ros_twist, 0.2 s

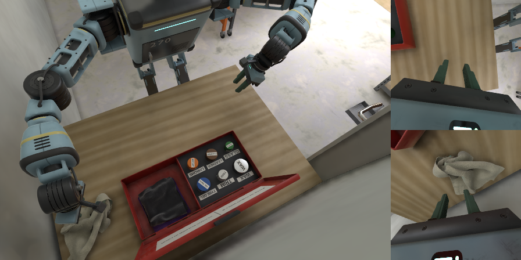R 609 -540 948, -7 -18 -98, 91 -41 1, 37. L 420 161 978, -15 -39 -91, -94 34 1, 36. Base. Camera 838 -279 1690, -38 24 -89, 44 90 5

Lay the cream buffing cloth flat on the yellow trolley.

right_twist: {linear: {x: -0.021, y: -0.071, z: -0.094}, angular: {x: 0.00, y: 0.00, z: 0.00}}
right_gripper: {position: 0.037}
left_twist: {linear: {x: 0.000, y: 0.000, z: 0.000}, angular: {x: 0.00, y: 0.00, z: 0.00}}
left_gripper: {position: 0.036}
cmd_vel: {linear: {x: 0.000, y: 0.000}, angular: {z: 0.00}}
